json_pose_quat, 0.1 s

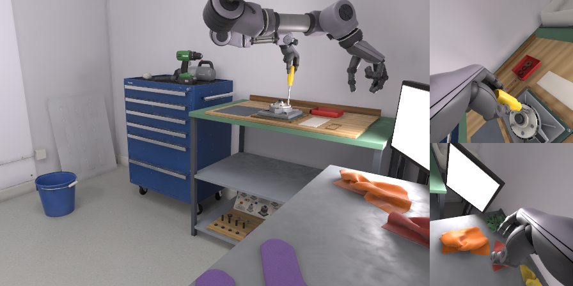R 380 -400 1120, 0 0 -100, 98 -18 0, 41, tips 15 19 124, 23 75 126, 5 75 125, -11 40 66, -27 38 59. L 455 388 1102, -4 5 -100, -81 -59 1, 19, tips 15 -29 124, 22 -64 125, 5 -62 125, -12 -43 56, -28 -40 50. Base. Camera -207 -1330 1243, 15 95 -29, 99 -15 1
{"right": {"position": [0.380, -0.400, 1.120], "rotation": [0.001, -0.767, -0.642, 0.001], "gripper": 0.041, "thumb": [0.015, 0.019, 0.124], "index": [0.023, 0.075, 0.126], "middle": [0.005, 0.075, 0.125], "ring": [-0.011, 0.040, 0.066], "little": [-0.027, 0.038, 0.059]}, "left": {"position": [0.455, 0.388, 1.102], "rotation": [0.010, -0.891, 0.452, 0.030], "gripper": 0.019, "thumb": [0.015, -0.029, 0.124], "index": [0.022, -0.064, 0.125], "middle": [0.005, -0.062, 0.125], "ring": [-0.012, -0.043, 0.056], "little": [-0.028, -0.040, 0.050]}, "base": [0.000, 0.000, 0.000]}

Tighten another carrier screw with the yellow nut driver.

{"right": {"rotation": [0.001, -0.767, -0.641, 0.001], "gripper": 0.042, "thumb": [0.014, 0.018, 0.125], "middle": [0.005, 0.076, 0.125], "little": [-0.027, 0.037, 0.059]}, "left": {"position": [0.453, 0.387, 1.099], "rotation": [0.014, -0.741, 0.671, 0.023], "gripper": 0.005, "thumb": [0.020, -0.065, 0.108], "index": [0.020, -0.039, 0.114], "middle": [0.005, -0.049, 0.119]}}
